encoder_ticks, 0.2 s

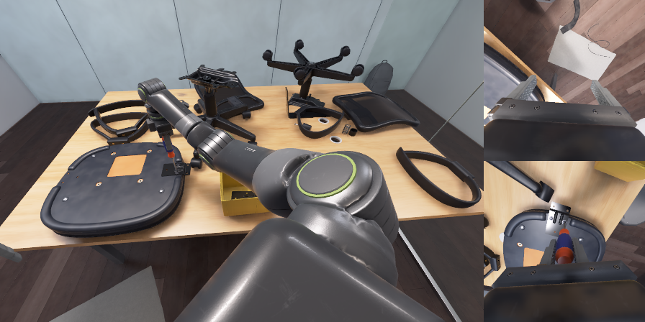R joints 57 21 51 21 -107 -67, 687 -312 245, 2 4 -100, -93 38 0, 30. L joints 49 11 69 14 -116 8, 641 235 225, 0 0 -100, 0 100 0, 110. Torso joints 782. Camera 109 -61 744, 44 -53 -72, -76 -65 0
2695,2287,2629,2292,827,1287,30,2602,2177,2830,2204,727,2144,110,782

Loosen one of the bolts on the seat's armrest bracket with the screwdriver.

2706,2283,2601,2281,831,974,21,2603,2177,2828,2203,728,2144,110,782
